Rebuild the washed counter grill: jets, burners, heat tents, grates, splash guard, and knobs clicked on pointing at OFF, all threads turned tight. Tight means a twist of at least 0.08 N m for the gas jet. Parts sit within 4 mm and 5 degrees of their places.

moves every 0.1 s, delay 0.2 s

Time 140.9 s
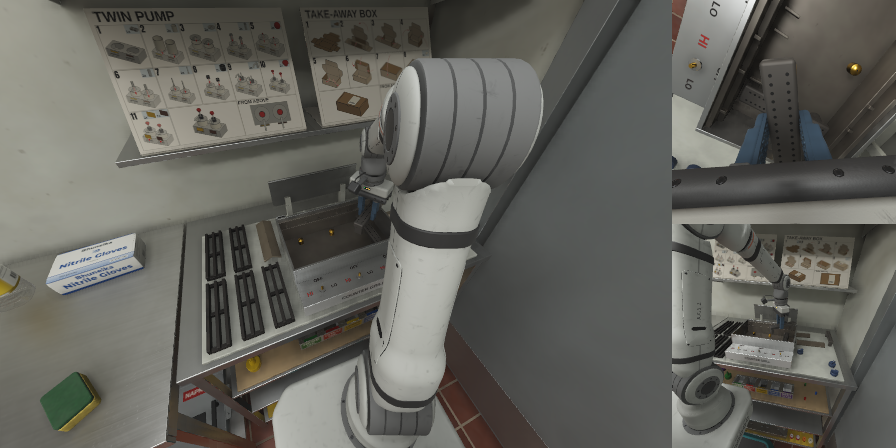C543 R523618382499600503413498549030e522518298

R473518494499464500500
R475521493499465500500
R479521493499470500500
R483520493500475500500
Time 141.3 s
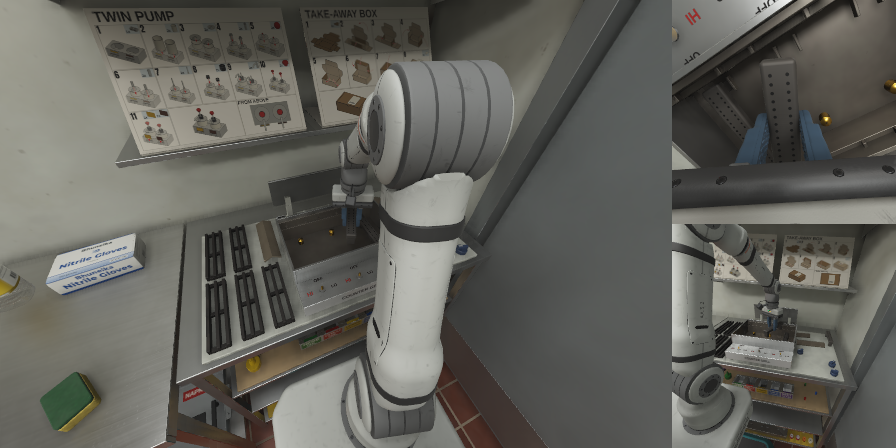C543 R511625380500600500400500500030e519519300

R489516494500481500500
R492512496500486500500
R496505498500492500500
hold
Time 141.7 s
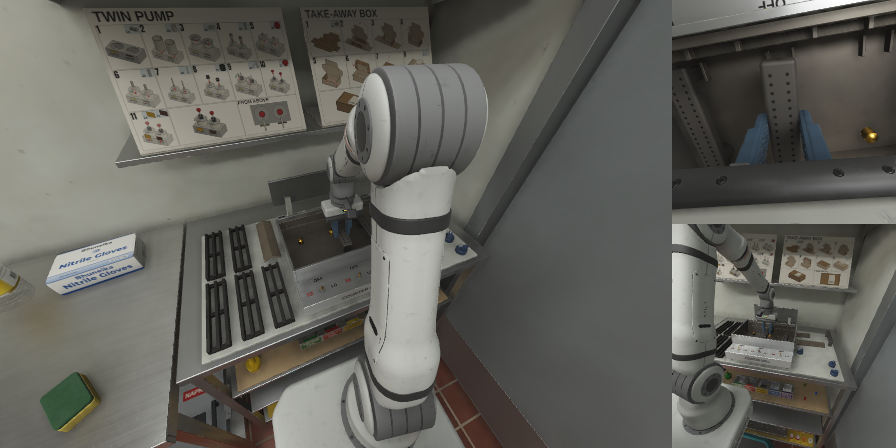C543 R505634378500600499406500466030e516520304

hold
hold
hold
R501500497
R502502496
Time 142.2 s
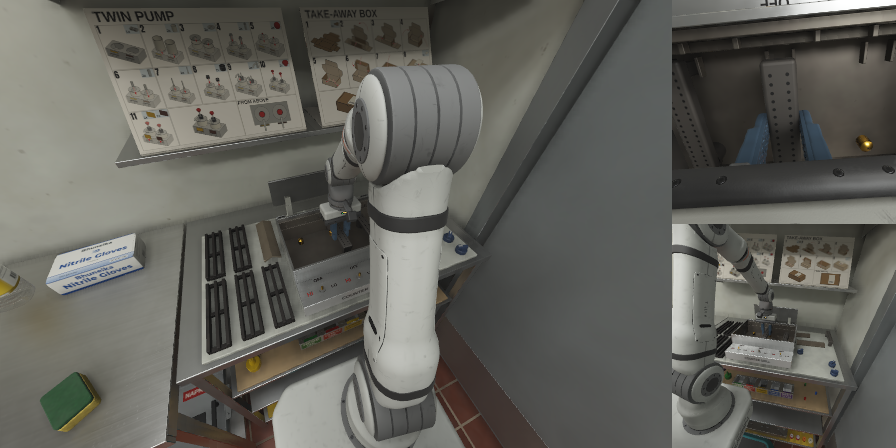C543 R504634378500600499407500463030e516520305

R501502496
R500501498
R500503500
R500505500
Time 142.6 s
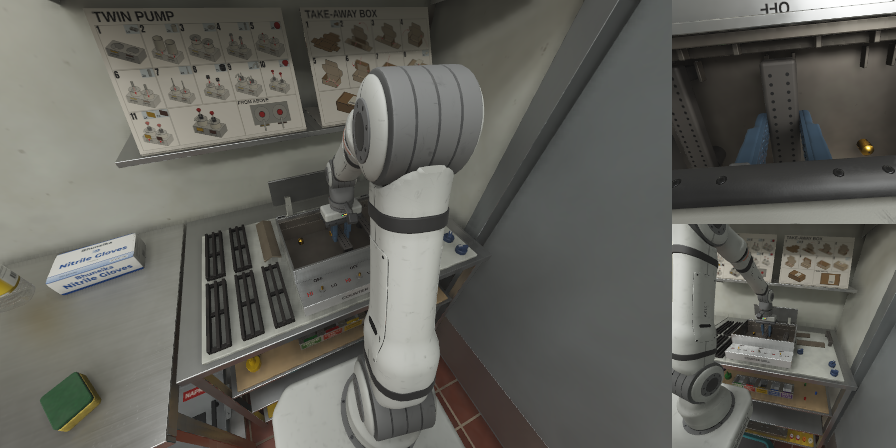C543 R505635376500600499407500463030e516520305

R500505500
R500504500
R500502501
R500502502
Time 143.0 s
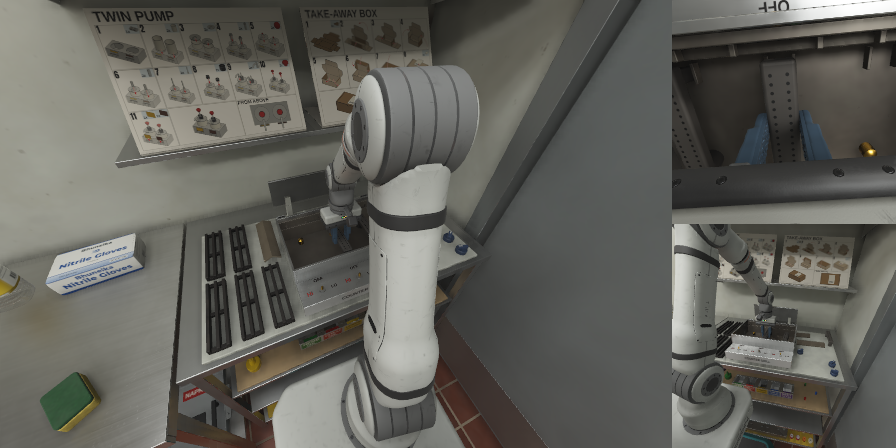C543 R505638376500600499407500463030e516521306

R500504501
R500506499
R500507499501500500500
R500506499
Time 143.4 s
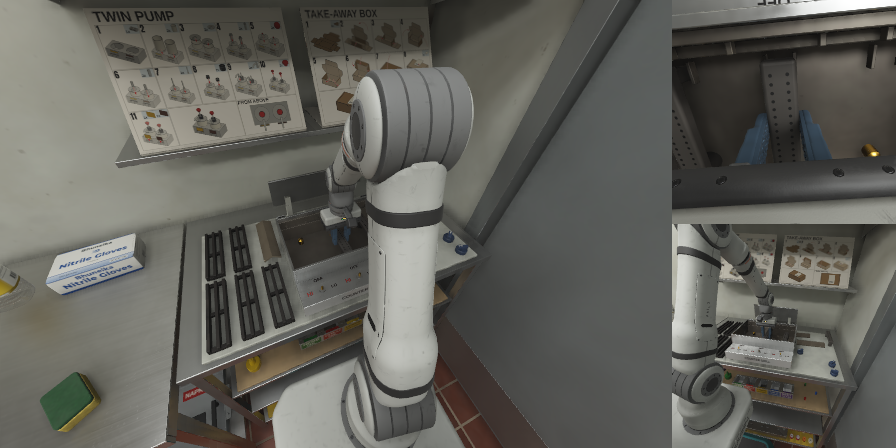C543 R505640377500600499407500463030e516522308

R500503500
hold
hold
R500501500500500500510
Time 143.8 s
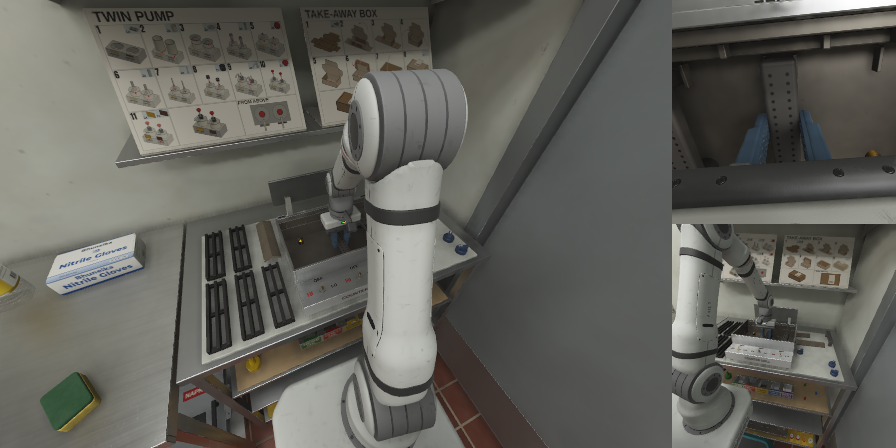C543 R504642377500600500407500463030e515522309

R500501500500500500508
hold
hold
R500494499
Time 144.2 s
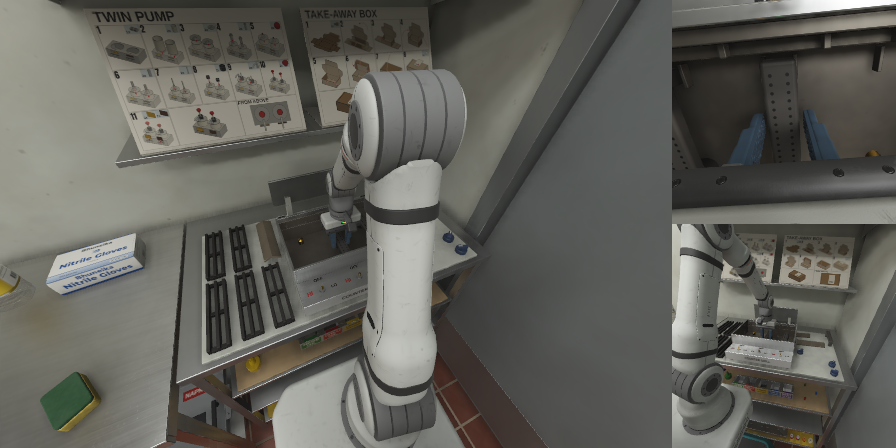C543 R504643377500600500407500463038e515522309

R500483499
R504474503
R511472510
R522474520501500501506
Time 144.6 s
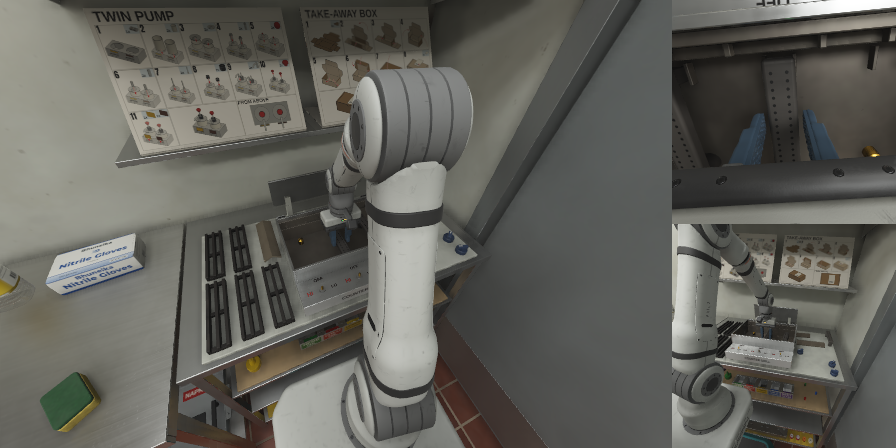C543 R505637377500600500407500463038e516521306

R532476530
R540479538502500501500
R546482543502500501500
R549486546503500501500
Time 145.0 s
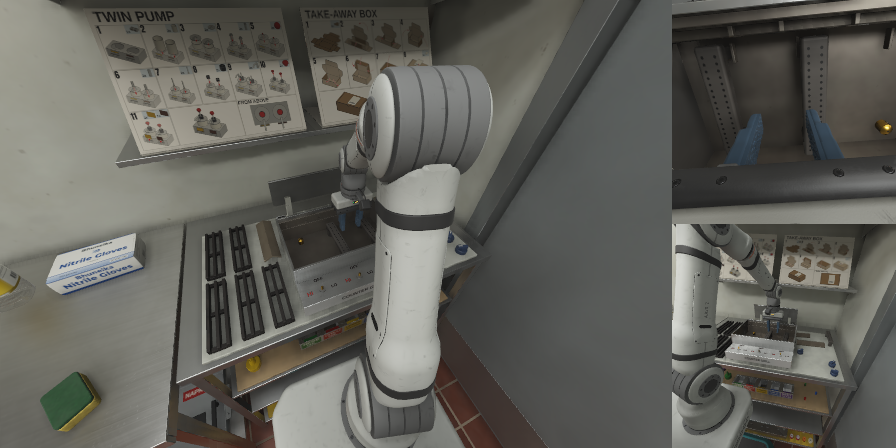C543 R516627388499600501407499463044e520521308

R550490546503500501500
R549495547503500501500
R549500547503500501500
R550506547503500500500
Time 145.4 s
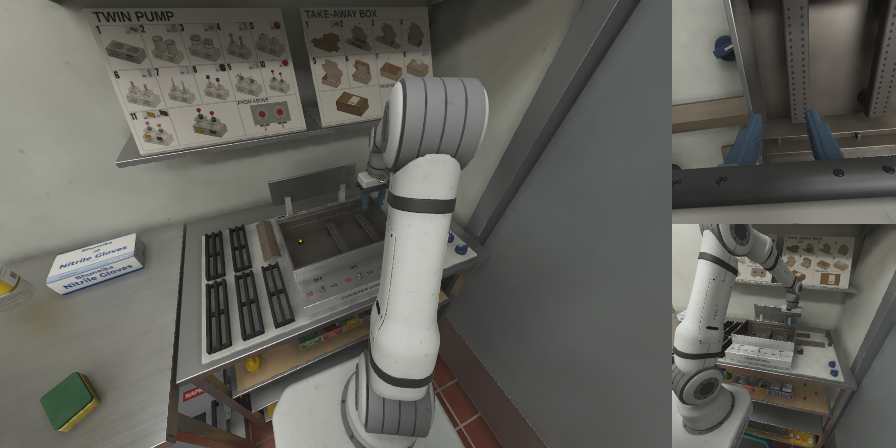C543 R536623406497600505407499463044e527526319

R549511547503500500500
R548514547504500501500
R547517547504500501500
R547518546504500501500
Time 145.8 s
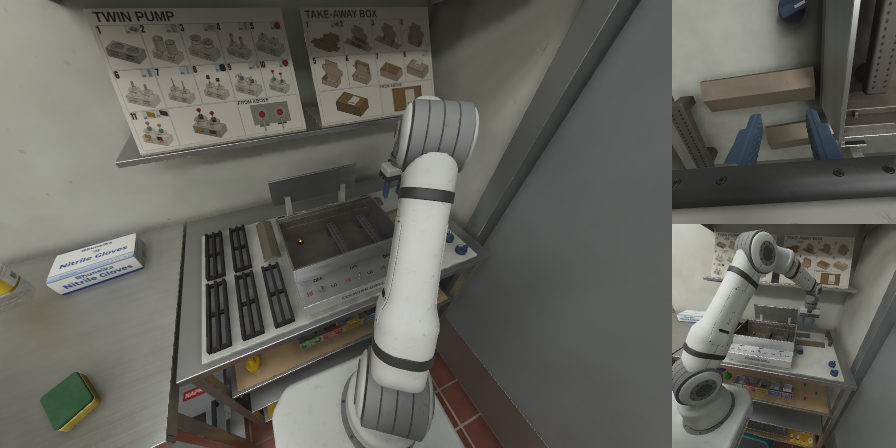C543 R556626424495600509407499463044e537538335

R546520546504500501500
R543519542504500501500
R537517537
R529513530503500500500
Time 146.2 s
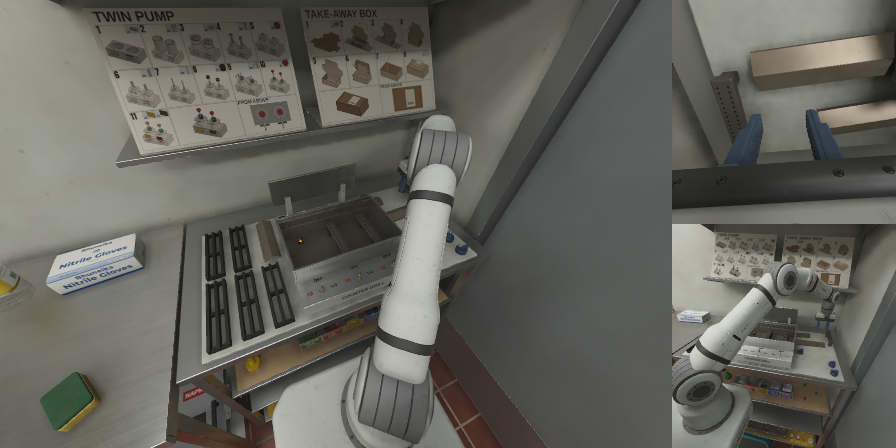C543 R575634442493599513407499463044e548555349

R521511523
R514507514502500500500
hold
hold
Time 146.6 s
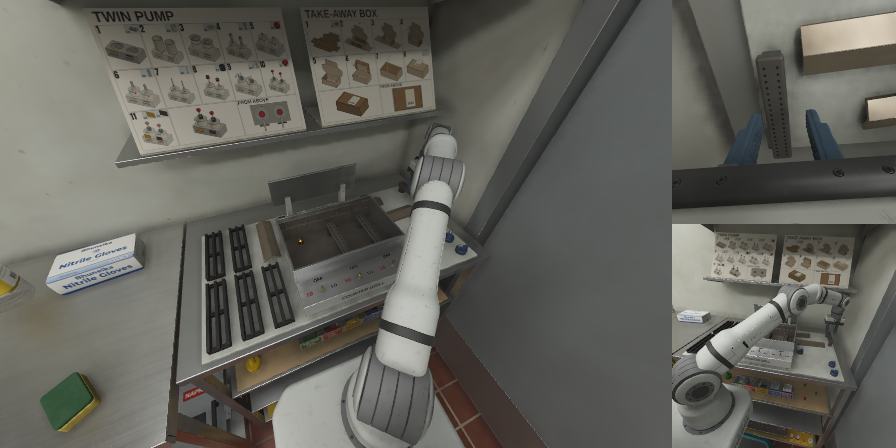C543 R585638451493599516407499462044e554570357

hold
hold
R500508502
R500516504
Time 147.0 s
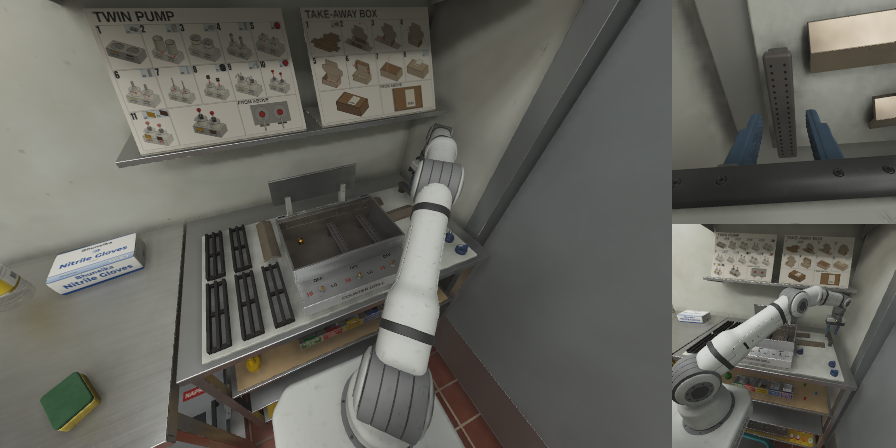C543 R585638452493598516407500462044e554571357

R500523504
R500523503
R500520501
R500516500500500500460
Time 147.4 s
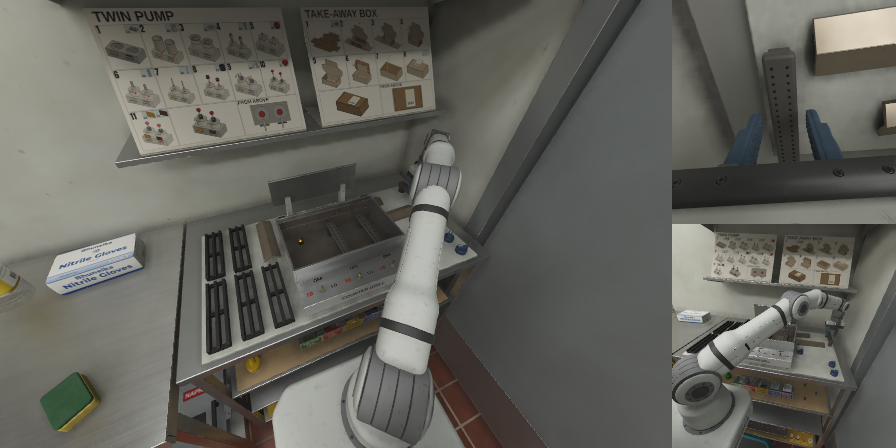C543 R585646453493598516407500463044e555574359

R500509500500500500460
R500502500500500500460
R500499500500500500462
hold
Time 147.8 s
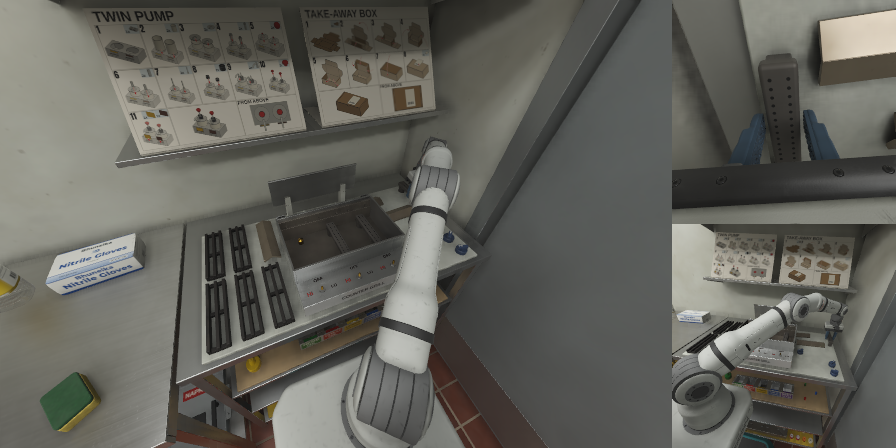C543 R585650453493598516407500463030e555576359

hold
R500498500
R498490499
R495481496
R487470488
R479463478
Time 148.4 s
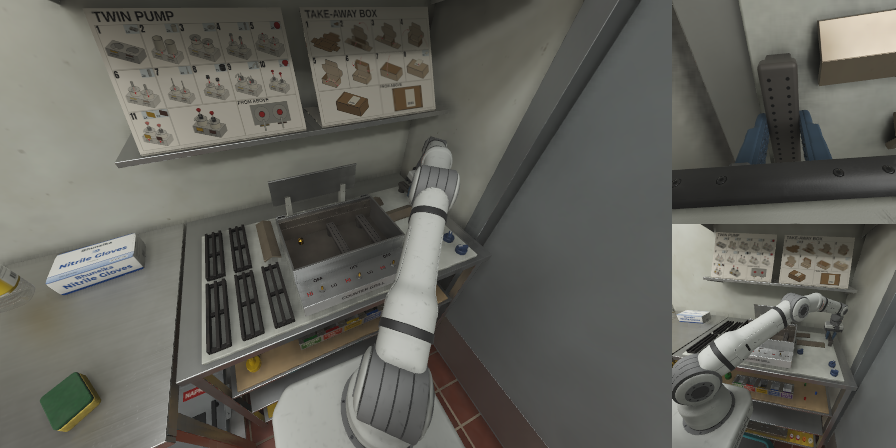C543 R585649453493599515407499463030e554574358

R469460469501500500500
R461462463
R456466458
R455468456500501501500
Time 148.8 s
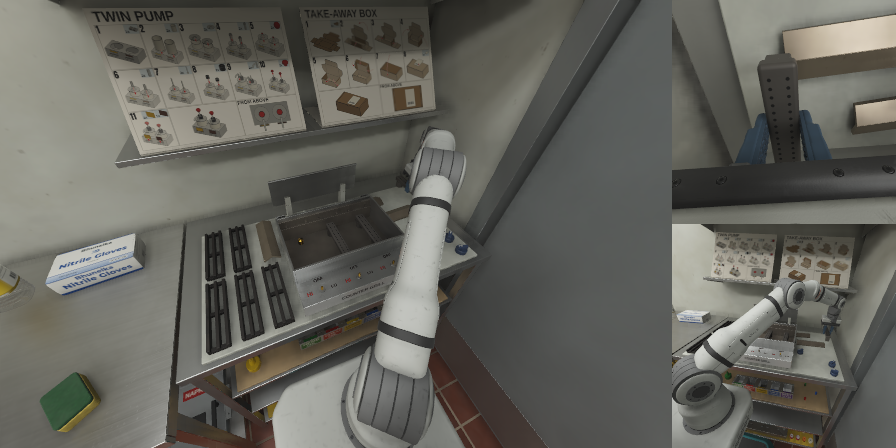C543 R575636444494598516407500463030e547553348

R454470455
R453471455
R452474455
R451478454
